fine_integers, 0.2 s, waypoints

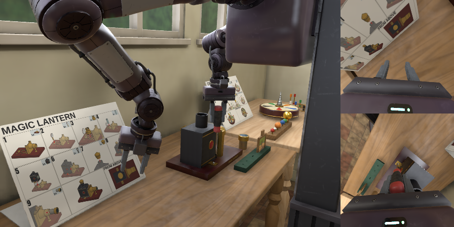R 281 -185 1011, 0 -1 -100, 75 66 -1, 29. L 350 200 934, 32 -2 -95, -67 -71 -21, 44. Base. Camera -179 750 1292, 57 -78 -25, -81 -59 2
28133,-18505,101117,12968,28605,-202,2901,34981,19958,93375,-27782,11483,-4637,4448,0,0,0

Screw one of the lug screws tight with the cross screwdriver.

28342,-18694,100669,10941,29440,-207,0,34980,19978,93359,-27782,11482,-4639,4448,-13,-7,0
